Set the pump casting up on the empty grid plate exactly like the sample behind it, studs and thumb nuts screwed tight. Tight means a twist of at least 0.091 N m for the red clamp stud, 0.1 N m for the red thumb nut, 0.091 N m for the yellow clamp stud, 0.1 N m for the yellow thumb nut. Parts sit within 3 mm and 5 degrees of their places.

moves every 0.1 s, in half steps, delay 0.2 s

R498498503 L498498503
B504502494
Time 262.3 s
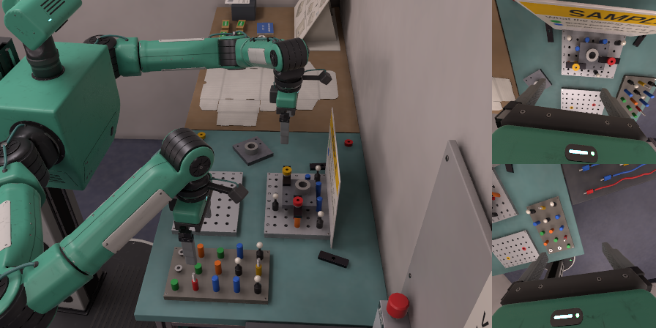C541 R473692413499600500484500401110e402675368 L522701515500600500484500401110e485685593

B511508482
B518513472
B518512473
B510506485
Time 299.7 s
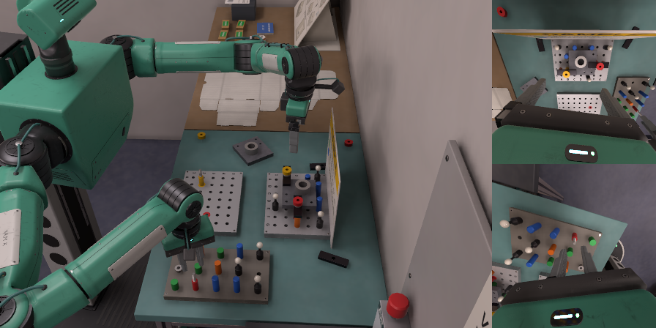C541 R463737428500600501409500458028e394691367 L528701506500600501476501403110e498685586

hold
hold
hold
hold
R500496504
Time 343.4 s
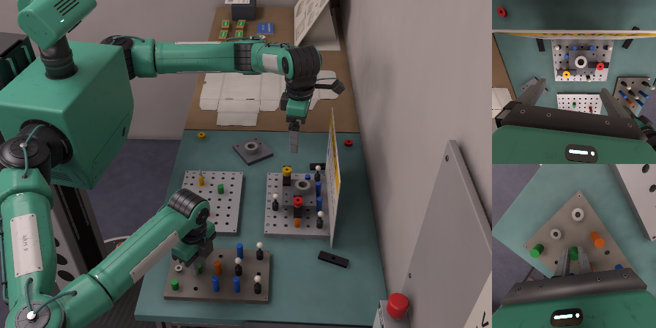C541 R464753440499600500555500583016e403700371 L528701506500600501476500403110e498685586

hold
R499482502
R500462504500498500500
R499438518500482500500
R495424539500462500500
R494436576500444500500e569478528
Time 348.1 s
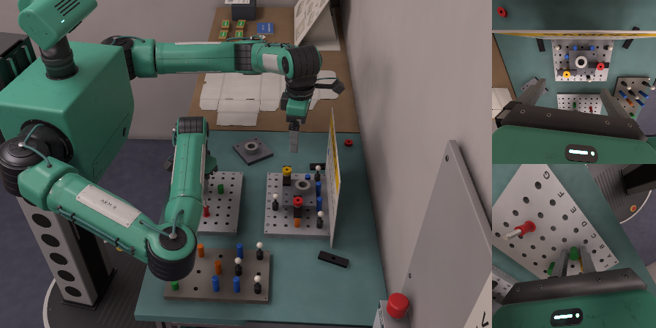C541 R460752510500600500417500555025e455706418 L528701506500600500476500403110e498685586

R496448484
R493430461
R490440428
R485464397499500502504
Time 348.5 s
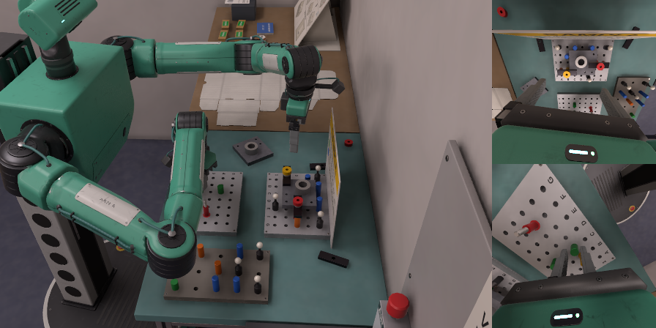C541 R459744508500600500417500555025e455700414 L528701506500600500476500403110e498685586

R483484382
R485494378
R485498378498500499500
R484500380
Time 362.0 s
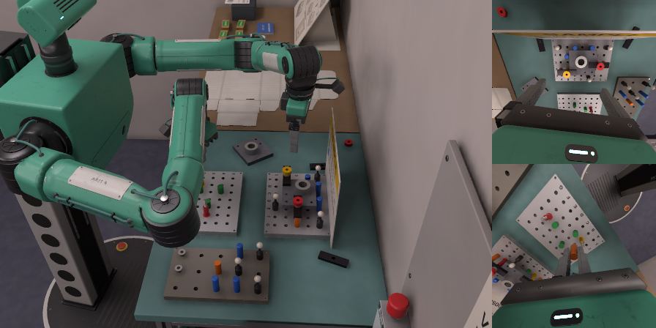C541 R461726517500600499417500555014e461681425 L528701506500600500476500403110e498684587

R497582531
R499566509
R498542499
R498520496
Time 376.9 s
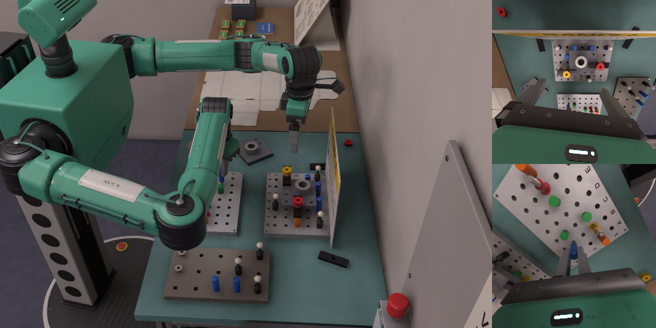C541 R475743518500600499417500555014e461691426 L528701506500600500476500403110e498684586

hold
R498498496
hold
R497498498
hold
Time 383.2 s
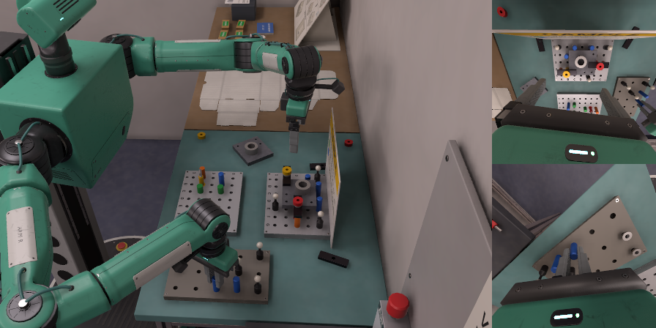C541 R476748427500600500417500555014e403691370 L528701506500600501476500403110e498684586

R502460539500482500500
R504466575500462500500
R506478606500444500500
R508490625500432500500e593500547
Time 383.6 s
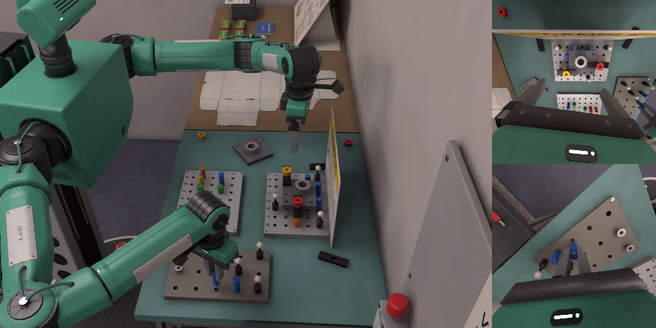C541 R476742432500600500411500546014e409689372 L528701506500600501476501403110e498684586

R510496630500428500500e600498559
R508498629500430500500e599498567
R508498629500430500500
R507496631502428501500
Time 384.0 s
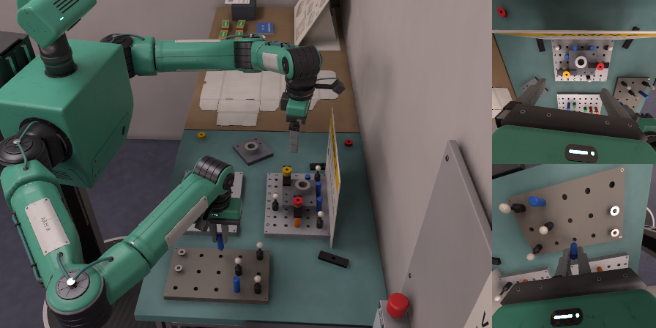C541 R479740459499600500400499497014e430689385 L528702506500600501476501403110e498684586

R507498631502428501500
R509498627503430499500
R509502620501434498500
R507506605501442498500
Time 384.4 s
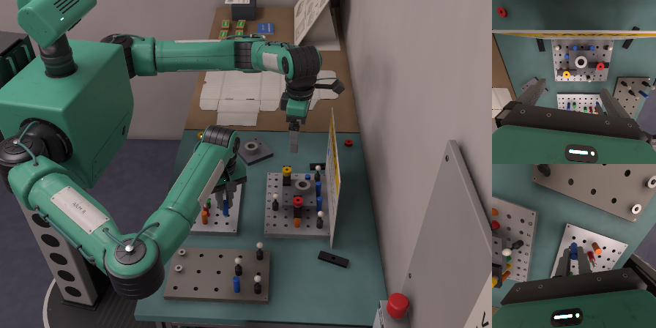C541 R481740488499600500417499444014e449689405 L528701506500600501476500403110e498684586

R504512575503462499500
R501516540503480499500
R500510516
R498502503
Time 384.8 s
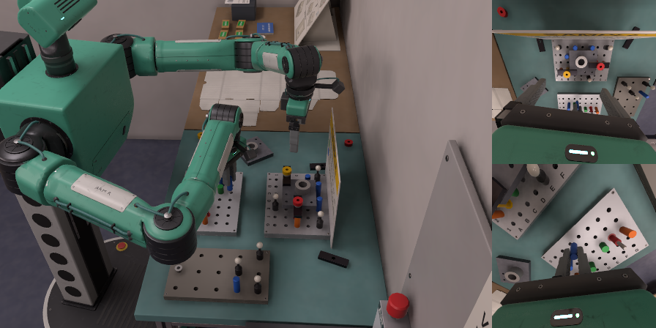C541 R482742508499600500443500418014e458691419 L528701507500600500476500403110e498684586

hold
hold
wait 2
R497500498
R498500496
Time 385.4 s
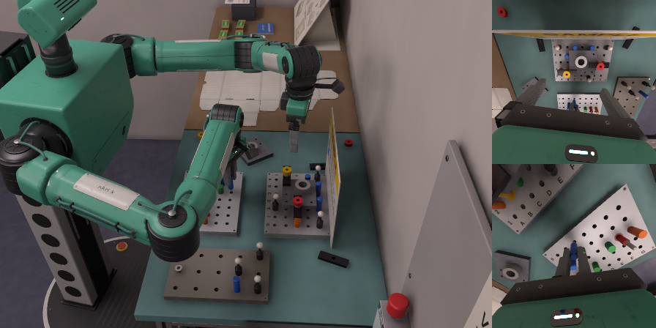C541 R482743510499600501444500417014e458691420 L528701506500600500476500403110e498684586

hold
hold
hold
R497504501498500499500
R497510501
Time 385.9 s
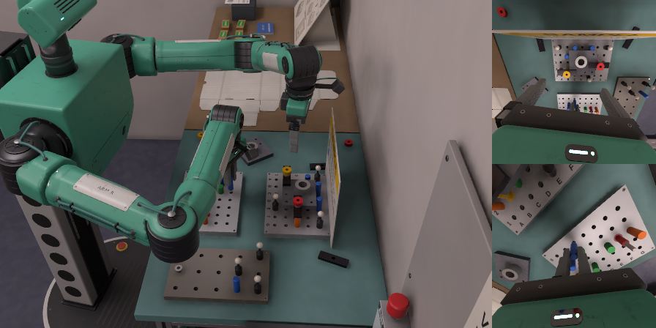C541 R482743509499600501444500417014e458692419 L528701506500600500476500403110e498684586

R497516501
R498520499
R498514499
hold
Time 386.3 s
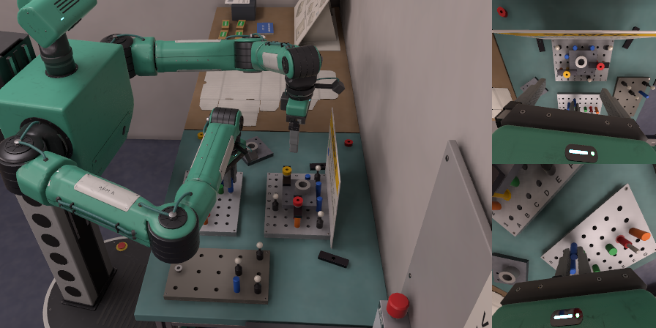C541 R482747509500600500444500417014e458693420 L528701506500600500476500403110e498684586

hold
R498500499500500500510
R498500499500498500509
hold
R497498501
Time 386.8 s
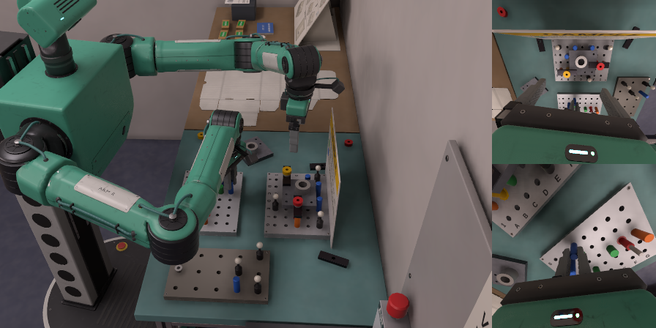C541 R482748509500600500444500417024e458694419 L528701506500600500476500403110e498684586

R497488501
R497470501
R498444492
R498420476
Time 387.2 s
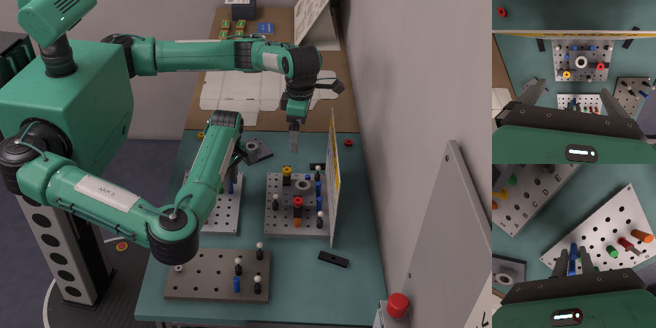C541 R482746509500600500445500416023e458692419 L528701506500600500476500403110e498684586

R501420444
R504444409
R506470382500502500504
R507488373
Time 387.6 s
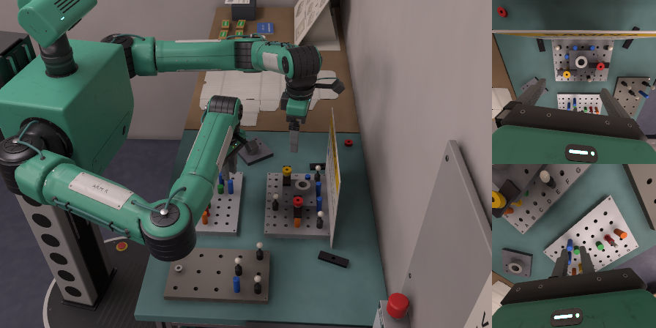C541 R483731500500600500445500416023e453684409 L528701507500600500476500403110e498684586

R506496375
R506498375e426496425
R506498375
R508498376
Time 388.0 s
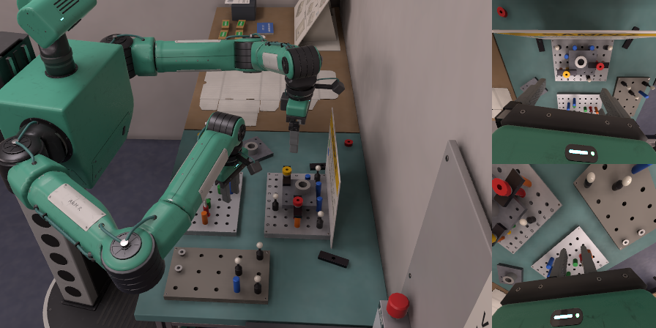C541 R485728472500600501444500417027e436684390 L528701506500600501476500403110e498684586

R508502376
R508506376
R507520389
R505544412
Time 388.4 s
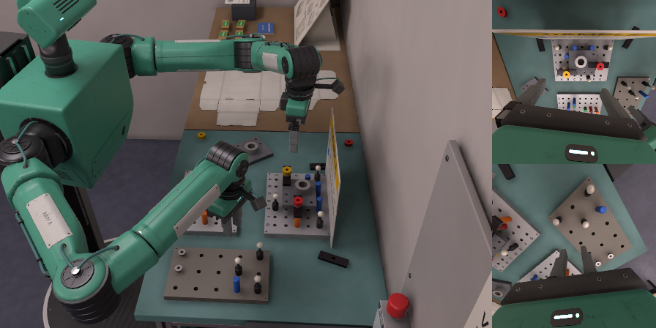C541 R487729443500600501444500417027e419685377 L528701506500600501476500403110e498684587

R503554441
R502548473
R501530494
hold
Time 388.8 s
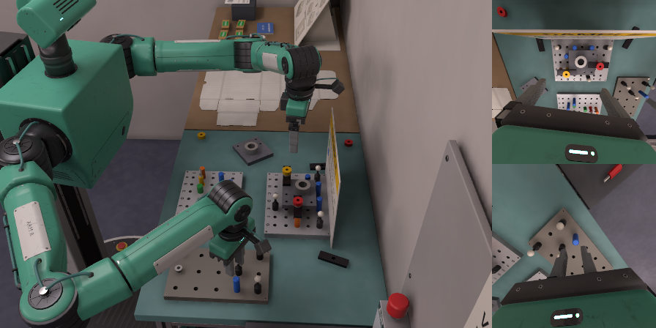C541 R488739426499600500444500417027e411689373 L528701506500600501476501403110e498684586

R498498503
Re505494503
hold
hold
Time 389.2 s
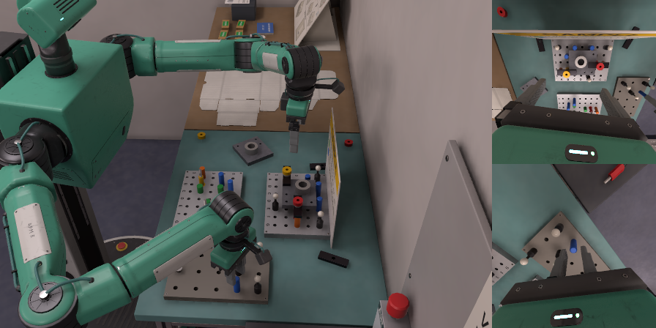C541 R488741426499600500444500417027e411689373 L528701506500600501476500403110e498684587

R498516503
R500528504
R498528503
R497522501
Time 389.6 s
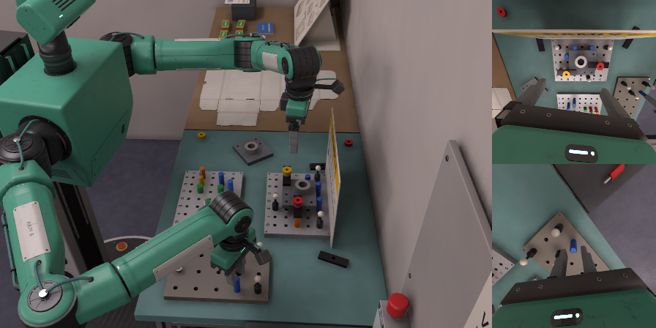C541 R488744426499600500444500417027e411690373 L528702506500600501476500403110e498683587

R497512501
hold
hold
R499496502500500500473
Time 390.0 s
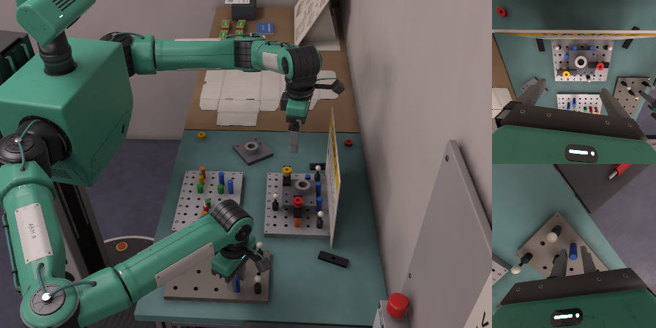C541 R488748426499600500444500417027e411692373 L528701506500600501476500403110e498683587

hold
R498498503
hold
hold
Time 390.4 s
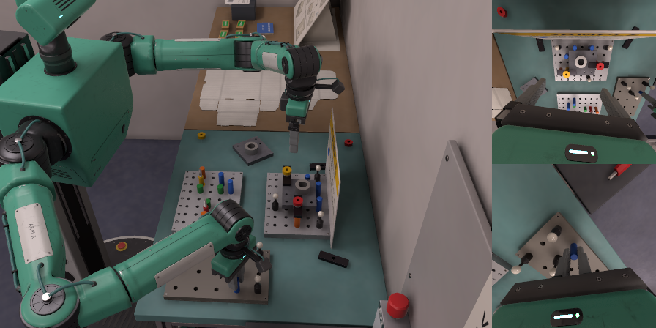C541 R488748426500600500444500417014e411692373 L528701506500600501476500403110e498683587

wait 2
R499484502
R498466503
R498444508
R496428518
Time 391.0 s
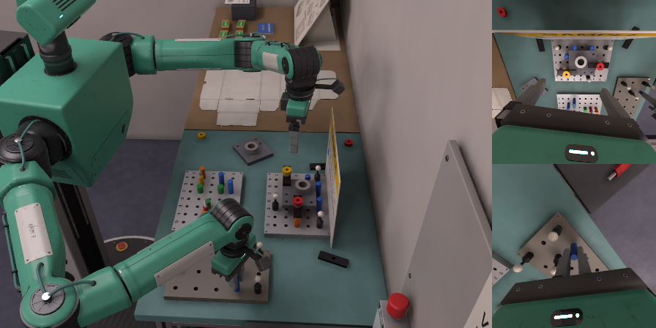C541 R488745426500600500444500417014e411690373 L528701506500600501476501403110e498683587

R494422548
R490430578
R490456601
R489480615
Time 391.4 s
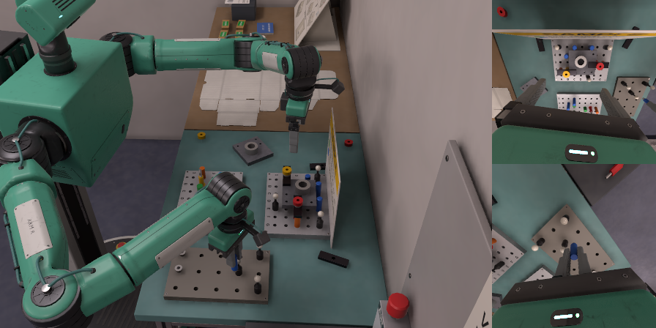C541 R487729435500600500444500417014e417685376 L528701506500600501476501403110e498683587

R487494618e571494548
R486498620
R486498620
R486500620
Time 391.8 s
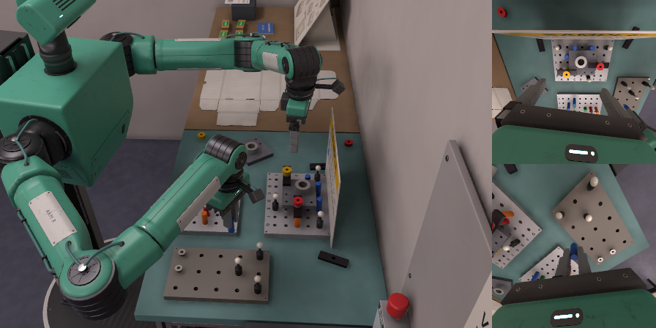C541 R485727461500600500444500417014e432684386 L528701506500600501476501403110e498683587

R488512617
R488528608
R492550582
R494566552
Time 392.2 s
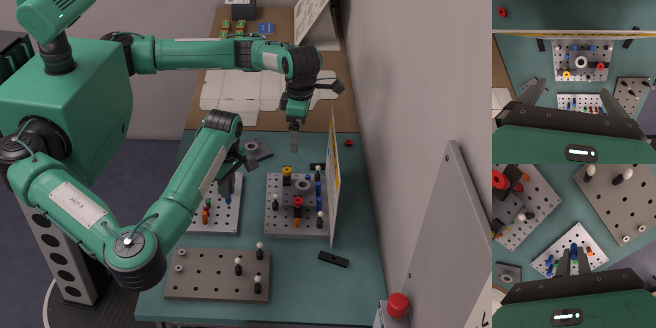C541 R482730487499600500444499417014e447686402 L528701506500600501476500403110e498683587

R494558525
R498538508
R497518501
hold
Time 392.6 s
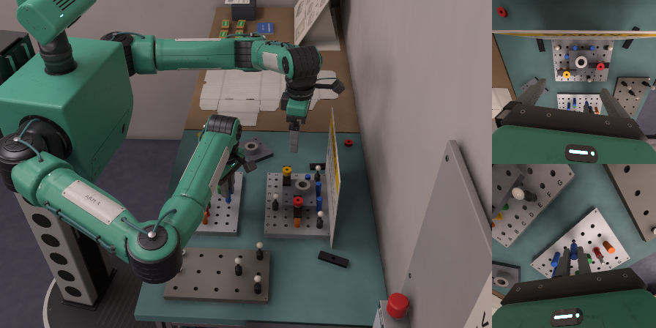C541 R481742494500600500444500417014e450692407 L528701506500600501476500403110e498683587

hold
hold
R500504500
R500510500
R497516501
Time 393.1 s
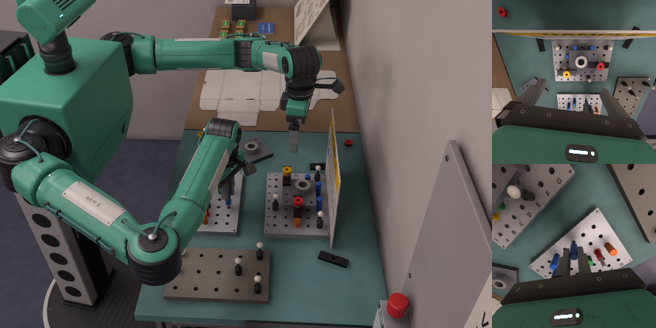C541 R481743494500600500444500417014e450693407 L528701506500600500476500403110e498683587

R497520501
R497514501
hold
hold
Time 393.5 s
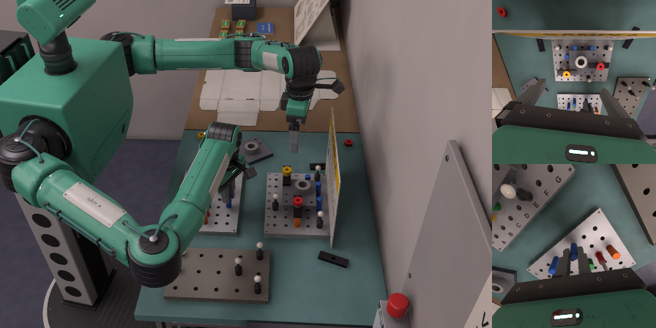C541 R481747494500600500444500417014e450695407 L528701506500600501476500403110e498683587

R497500501500500500510
R497500501500500500509
hold
hold
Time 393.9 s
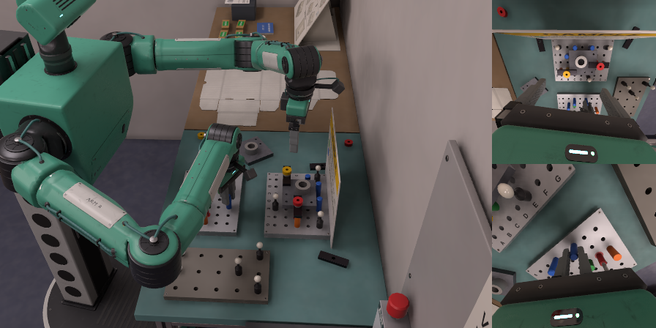C541 R481748494500600500444500417024e450695407 L528701506500600500476500403110e498683587

R497488501
R497470501
R506448487
R516428465
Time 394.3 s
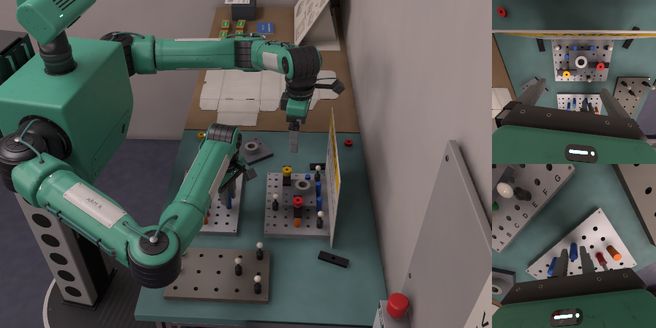C541 R481746494500600500444500417023e450694407 L528701506500600501476500403110e498683587

R528434435
R541460406
R551484388499500502506
R554494385
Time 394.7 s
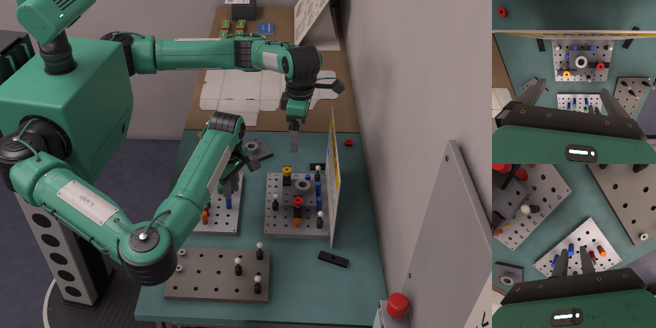C541 R486733483500600500444500417023e444687398 L528701506500600500476500403110e498683587

R550504390
R546516401
R533526426
R518530459
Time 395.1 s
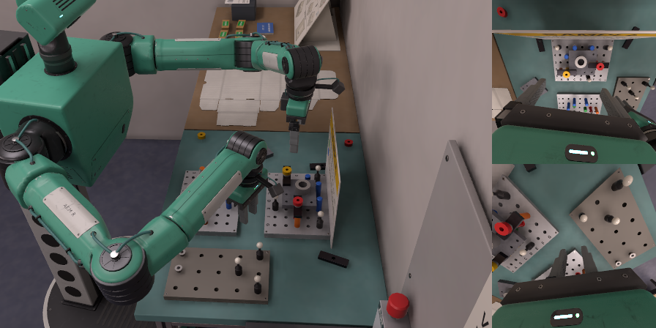C541 R498733458499600500444499417029e436687389 L528701506500600501476500403110e498683587

R507524485
R502510497
hold
hold
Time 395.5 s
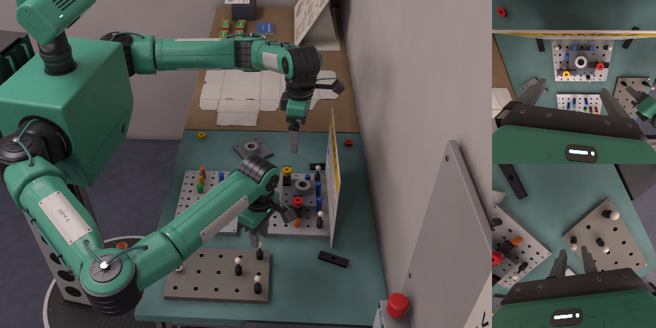C541 R502739450499600500444499417029e434689388 L528701506500600501476500403110e498683587

hold
hold
R498498503
R497498505
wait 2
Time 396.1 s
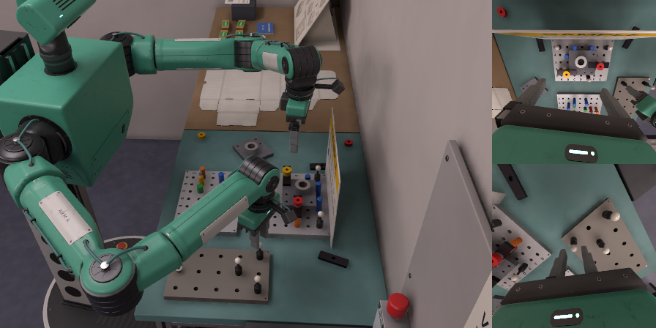C541 R502739450499600500444499417029e434689388 L528701506500600501476500403110e498683587

hold
R500516500
R500536500
R499550502
R497554501501500498500
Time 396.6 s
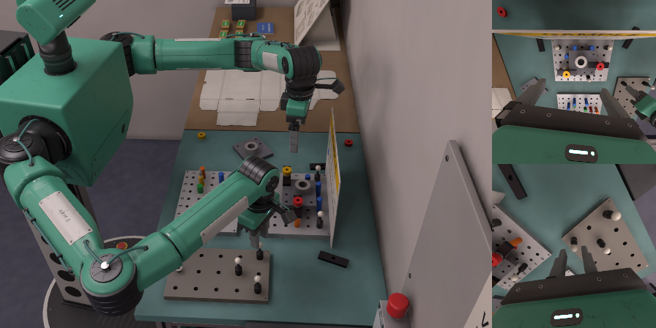C541 R502742450499600500444499417029e434691388 L528701506500600501476500403110e498683587

R497546501
R496530502
R498512503
hold
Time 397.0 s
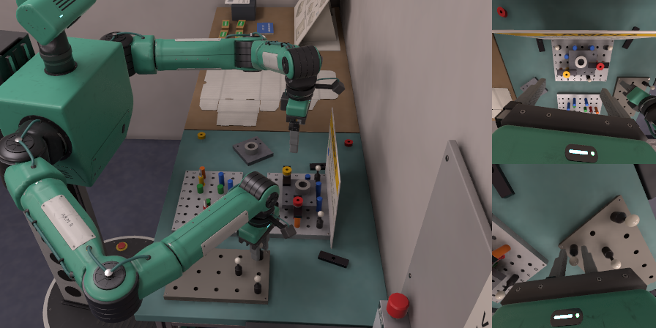C541 R502753450499600500444500417029e433696388 L528701506500600501476500403110e498683587

hold
R497498501498500499471
hold
R499498502500500500500
